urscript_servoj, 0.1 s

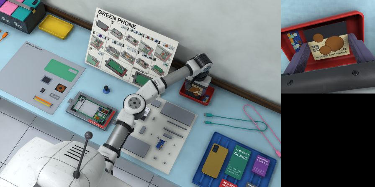R joints -9 97 92 41 83 94 146, 919 -143 25, -1 -1 -100, -3 100 -1, 74. Torso joints 504. Base. Camera -81 -310 1627, 46 21 -86, 47 -88 4
servoj([-0.1548, 1.6878, 1.6101, 0.7145, 1.4521, 1.6382, 2.5489])
rq_move(83)
set_torso([0.504])
set_base([0.000, 0.000, 0.0000])

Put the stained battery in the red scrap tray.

servoj([-0.1601, 1.6731, 1.6152, 0.7262, 1.4577, 1.6216, 2.5431])
rq_move(96)
